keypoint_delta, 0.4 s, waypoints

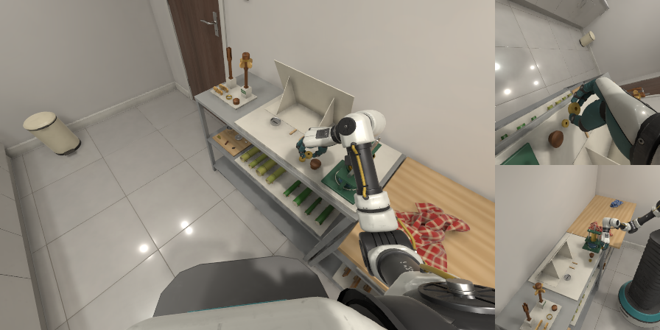R 224 532 457, 7 97 23, -95 0 30, 20, tips 14 29 124, 25 63 125, 6 65 125, -10 43 56, -22 42 51. Base. Camera 705, 0 79 61, 100 0 0

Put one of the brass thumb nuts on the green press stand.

R501500500485500505512500496t505533486i496481492m499484493r500500500l500500500 B464453532
